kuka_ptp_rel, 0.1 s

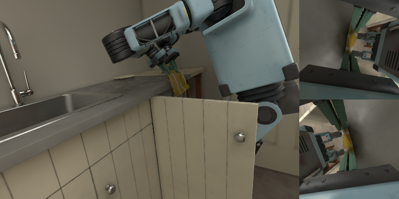R joints 118 23 -111 111 122 -63 -11, 320 -27 965, -43 21 -88, 90 -4 -44, 3. L joints 88 34 -77 114 104 -84 -11, 324 59 966, -43 -32 -84, -89 4 45, 5. Torso joints 468. Base. Camera -97 839 1064, 57 -78 -26, -82 -56 -12

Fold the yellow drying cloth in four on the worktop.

R: PTP_REL {A1 -0.73, A2 -0.08, A3 0.17, A4 -1.68, A5 0.41, A6 -0.89, A7 -1.36}
R: GRIP(0.0)
L: PTP_REL {A1 -0.07, A2 -0.68, A3 -0.05, A4 -2.11, A5 0.51, A6 -0.63, A7 -1.15}
L: GRIP(0.0)
